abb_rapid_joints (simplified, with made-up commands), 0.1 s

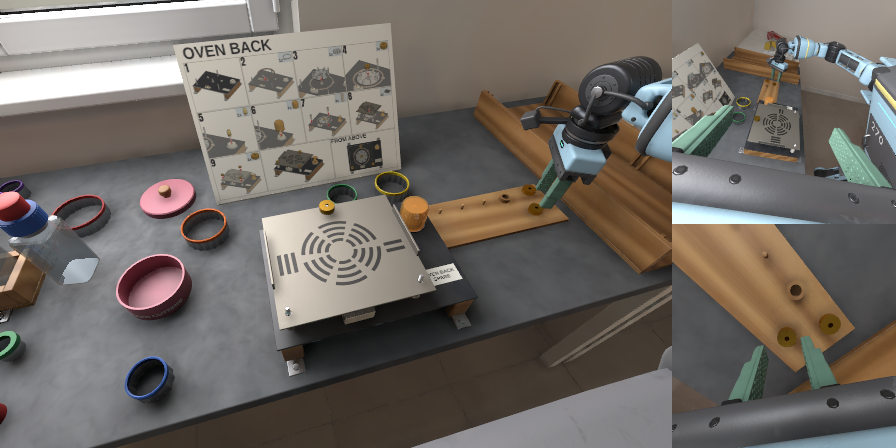R joints 113 67 -90 77 -91 85 -51, 533 -519 864, 0 0 -100, 87 -49 0, 39. L joints 96 42 -19 92 -57 91 -32, 499 209 1220, 0 -95 -33, -100 0 0, 110. Torso joints 386. Base. Head -14 49. Camera 197 -19 1286, 64 -16 -75, -25 -97 0
T_ROB_R: MoveAbsJ [113.0,66.7,-90.0,77.0,-90.7,84.5,-50.6], v10, fine, tool0;
T_ROB_R: g_MoveTo 38.7;
T_ROB_L: MoveAbsJ [96.4,41.7,-18.7,92.0,-57.4,90.8,-32.1], v10, fine, tool0;
T_ROB_L: g_MoveTo 110.0;
Set_torso [386.0];
Set_base [0.0,0.0,0.0];
Set_head [-14.4,48.7];

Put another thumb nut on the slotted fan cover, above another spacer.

T_ROB_R: MoveAbsJ [111.0,65.9,-90.3,75.4,-91.0,82.4,-51.3], v150, fine, tool0;
Set_base [0.0,0.1,0.0];
